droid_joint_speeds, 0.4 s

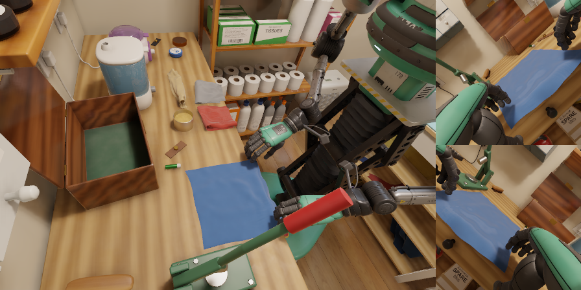R joints -10 21 -51 106 -45 -47 64, 338 0 22, 34 6 -94, 92 19 35, 60, tips 15 10 124, 21 84 125, 4 85 125, -13 84 122, -28 86 109. L joints -35 28 -9 115 -3 -17 23, 334 208 22, 34 -8 -94, -91 21 -35, 61, tips 15 -11 124, 21 -85 125, 4 -87 125, -13 -85 122, -27 -83 111. Torso joints 440. Base. Camera 649 362 614, -24 -58 -78, -96 27 10

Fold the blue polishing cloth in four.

[-0.05, -0.15, 0.01, -0.40, -1.11, 0.22, 0.93, 0.42, 0.000, 0.004, 0.000, 0.000, -0.005, 0.000, 0.000, -0.006, 0.000, 0.000, -0.007, 0.000, 0.001, -0.006, 0.001, 0.03, -0.47, 0.15, -0.39, -0.27, 0.75, -0.11, 0.44, 0.000, -0.004, 0.000, 0.000, 0.006, 0.000, 0.000, 0.007, 0.000, 0.000, 0.008, 0.000, -0.001, 0.004, 0.001, 0.000, 0.000, 0.000, 0.000]
